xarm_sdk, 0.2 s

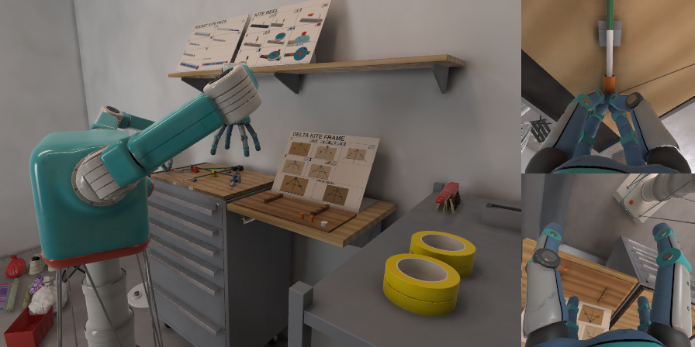R 392 -141 270, 0 0 -100, 0 100 0, 126, tips 0 -73 123, 72 0 123, 0 72 123, -72 0 123. L 356 710 40, 10 -5 -99, 43 -90 9, 0, tips 0 4 123, 5 0 123, 0 -5 122, -5 0 123. Base. Camera 7 -1037 431, 45 86 -24, 89 -46 0
right.set_servo_cartesian([391.8, -140.7, 270.5, -180.0, 0.0, 180.0])
right.set_gripper_position(850)
right.move_thumb(0.0, -72.6, 123.2)
right.move_index(72.4, 0.0, 123.3)
right.move_middle(0.0, 72.4, 123.3)
right.move_ring(-72.4, 0.0, 123.3)
left.set_servo_cartesian([355.8, 709.7, 40.4, 174.8, -4.1, 26.3])
left.set_gripper_position(0)
left.move_thumb(0.0, 4.5, 122.6)
left.move_index(4.7, 0.0, 123.2)
left.move_middle(0.0, -5.2, 122.2)
left.move_ring(-4.9, 0.0, 123.4)
base.move(0.0, 0.0, 0.0)

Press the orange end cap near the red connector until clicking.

right.set_servo_cartesian([393.9, -141.2, 269.7, -180.0, -0.1, 180.0])
left.set_servo_cartesian([364.9, 704.9, 40.8, 174.3, -4.6, 26.0])
left.move_thumb(0.0, -27.3, 92.2)
left.move_index(-36.9, 0.0, 74.3)
left.move_middle(0.0, 34.3, 76.7)
left.move_ring(37.4, 0.0, 72.8)
base.move(0.2, 0.0, 0.0)
